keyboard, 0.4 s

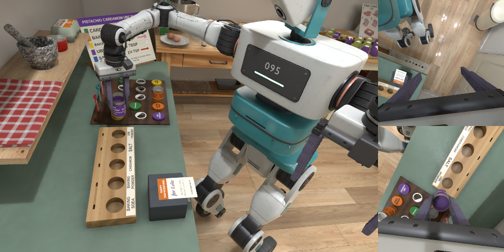R -209 538 784, 0 100 0, -84 0 -55, 49. L 304 353 273, 0 100 0, 64 0 -76, 128. Base. Camera 684, 7 62 78, 99 -11 0

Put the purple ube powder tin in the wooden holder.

R> d4 f33 s42 x10
